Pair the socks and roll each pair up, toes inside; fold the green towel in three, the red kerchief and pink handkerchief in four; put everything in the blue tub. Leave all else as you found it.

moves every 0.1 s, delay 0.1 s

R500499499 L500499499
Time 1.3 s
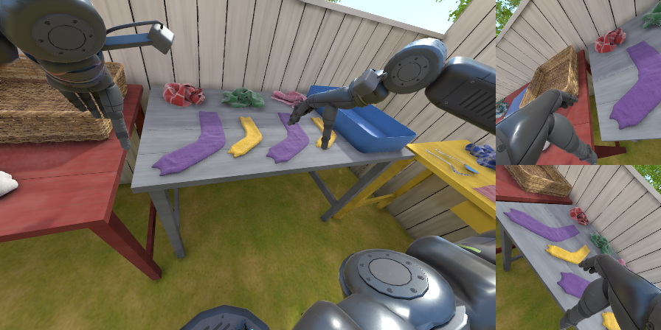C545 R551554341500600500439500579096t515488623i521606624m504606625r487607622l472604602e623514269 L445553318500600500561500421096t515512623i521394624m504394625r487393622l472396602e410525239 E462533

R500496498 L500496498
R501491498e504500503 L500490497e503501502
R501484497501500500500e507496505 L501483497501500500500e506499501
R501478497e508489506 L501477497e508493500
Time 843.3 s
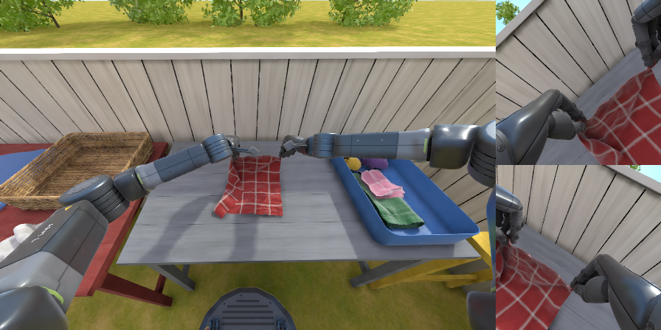C546 R537612375475595519483476596000t513547623i522550625m505547626r488547622l472549609e605539295 L488612374503596526487526404000t514460625i522448626m508451626r488453622l472451609e415580298 E500543

R501519518500501500500 L501519518
R502518518499501500500 L501519518499500500500
R502518518 L501519518
R501518518 L501518518
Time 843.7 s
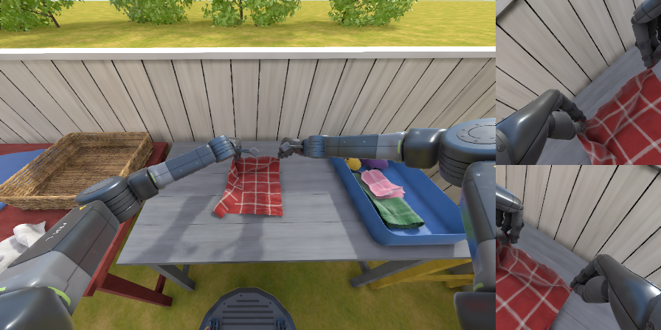C546 R538622384476595517483478596000t513547623i522550625m505547626r488547622l472549609e599543300 L489622384503597524487524404000t514460625i522448626m508451626r488453622l472451609e421582299 E500543

R501519518500500500500 L501518517499500500500
R502519518499500500500 L501518518
R502518518 L501517518499500500500
R501515517 L501516516e521495506
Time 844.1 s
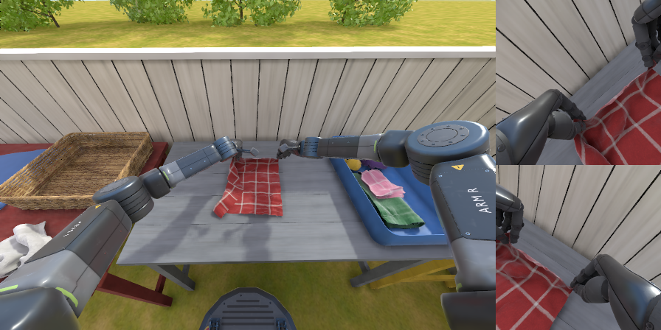C546 R538630392475596516483480596000t513547623i522550625m505547626r488547622l472549609e590548304 L490630392503597522487523403000t514460625i522448626m508451626r488453622l472451609e429583301 E500543

R501513515501500499500 L501514515499500500500e520493506
R500509514 L500511514e521496505
R500509511 L500510511e521499503
R501506508 L500506508500500500500
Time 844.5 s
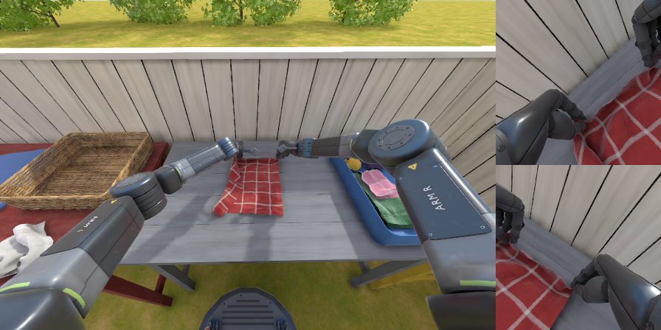C546 R539637399476596516482479596000t513547623i522550625m505547626r488547622l472549609e577550308 L490637398503598521487521403000t514460625i522448626m508451626r488453622l472451609e437582303 E500543

Re495511501 Le510499502
R501501500
L500493500
hold
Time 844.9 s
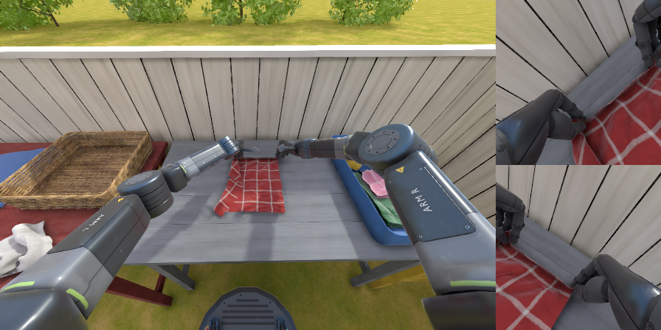C546 R539638402476595518483478596000t513547623i522550625m505547626r488547622l472549609e575553308 L491638401503598521487521403000t514460625i522448626m508451626r488453622l472451609e440581303 E500543

hold
hold
hold
hold
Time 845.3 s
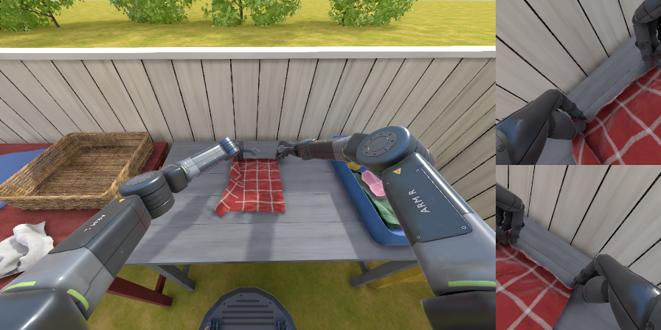C546 R539639401476596517483479596000t513547623i522550625m505547626r488547622l472549609e575554309 L491639401503598520487521403000t514460625i522448626m508451626r488453622l472451609e441581303 E500543

R500498498
hold
R500498499
hold
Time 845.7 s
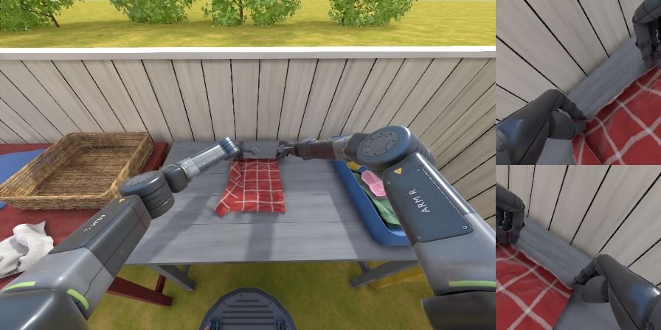C546 R539639401476596517483479596000t513547623i522550625m505547626r488547622l472549609e575553309 L491639401503598521487521403000t514460625i522448626m508451626r488453622l472451609e441581303 E500543

hold
L499499500i497520491
L499499501t504472486i497515493m497507495r499495501l499495501
L500498502t502496497i499497499m497494499r499487501l498485501
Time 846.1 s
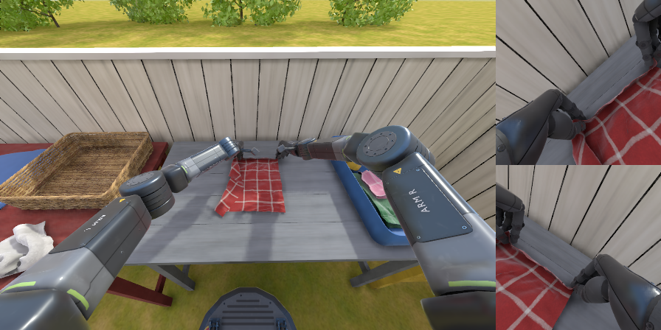C546 R539639401476596516483479596000t513547623i522550625m505547626r488547622l472549609e575553309 L490639401503598520487521403000t514460625i522448626m508451626r488453622l472451609e441581303 E500543

L500497502t501518500i501482500m498478501r499478500l499478501
L500497502t502523500i503480499m499478501r500480500l500480500
L501496502t500523500i502481499m499485499r501488499l501489499
L501496502t500510500i500491500m499492499r501491499l502493499
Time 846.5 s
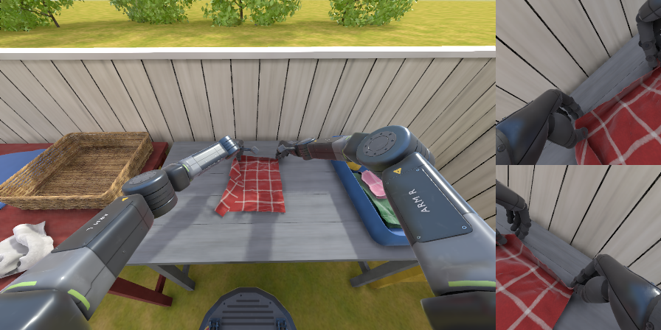C546 R539639401476596516483479596000t513547623i522550625m505547626r488547622l472549609e574553309 L491639403503598520487521403031t515476625i521430626m505431627r487431622l471429610e443581304 E500543

L500496502t500502500i500498500l501495499
L500496502
L500496502t500499500m500499500r500499500
L500496501
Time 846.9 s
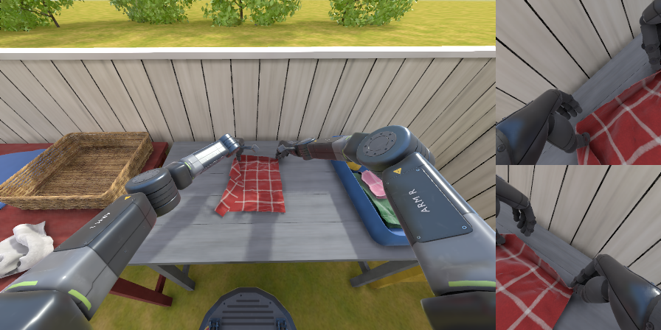C546 R539639401476596516483479596000t513547623i522550625m505547626r488547622l472549609e574553309 L491637404503598520487521403041t515481624i521426625m504426626r487425621l472423609e445580304 E500543

L500495501
L500494502
L500494502
hold
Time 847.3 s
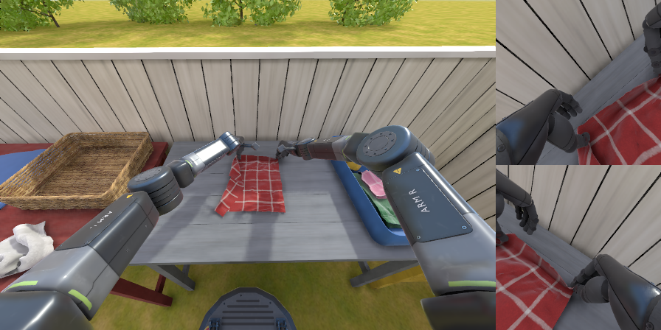C546 R539639401476596516483479596000t513547623i522550625m505547626r488547622l472549609e575553309 L491636405503598520487521403041t515481624i521426625m504426626r487425621l472423609e447578305 E500543

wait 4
L500498498
hold
hold
hold
L499492498500499500500
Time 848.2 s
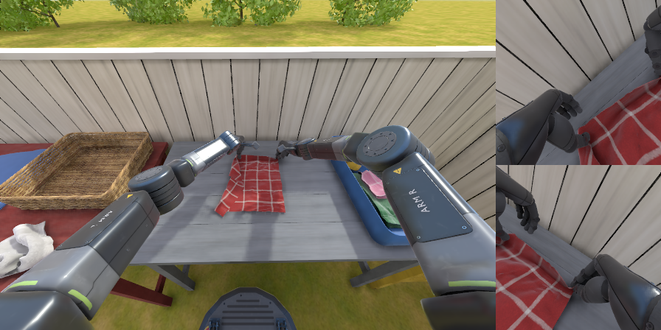C546 R539639401476596516483479596000t513547623i522550625m505547626r488547622l472549609e574553309 L491636406503598520487521403041t515481624i521426625m504426626r487425621l472423609e447578305 E500543

L499485498499498500500
R500498498 L498476497498497501500
L496472495498496501500
L492476489498493500500
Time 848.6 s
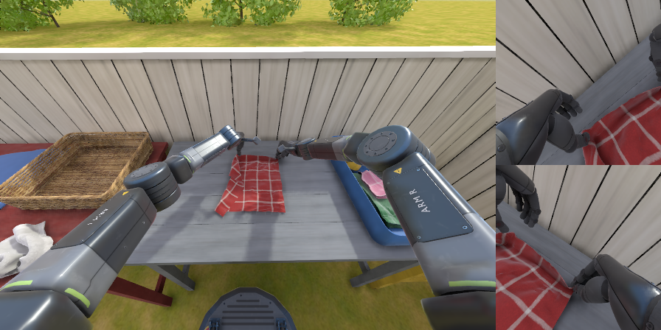C546 R539639401476596516483479596000t513547623i522550625m505547626r488547622l472549609e575553309 L491629405502598519490519402041t515481624i521426625m504426626r487425621l472423609e446576305 E500543

L489484482497490500500
L486490476497489500500
L485492473498489500500
L485496472499490500500e476502496
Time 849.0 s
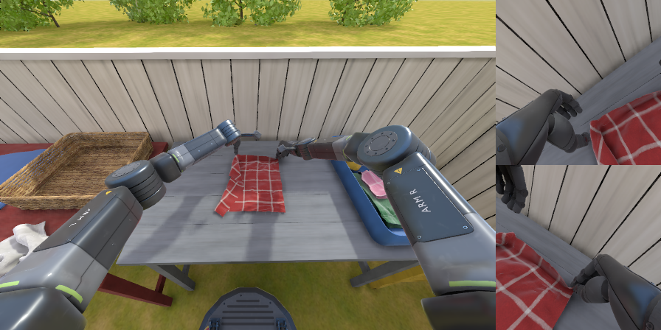C546 R539639401476596516483479596000t513547623i522550625m505547626r488547622l472549609e575553309 L486622397499599516504516401041t515481624i521426625m504426626r487425621l472423609e437574305 E500543

L487498471498491500500
L488500471498492500500
L489502471498492500500
L490504471497493500500
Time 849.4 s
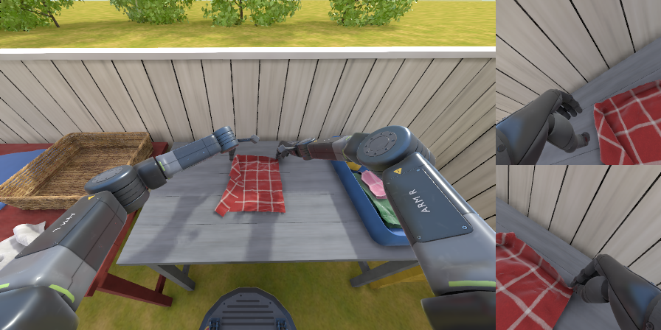C546 R539639401476596516483479596000t513547623i522550625m505547626r488547622l472549609e575553309 L481622386498599514517514402040t515481624i521426625m504426626r487425621l472423609e426576303 E500543

L491506472497494500500
L492506476498495500500
L495505483499496500500
L497502491
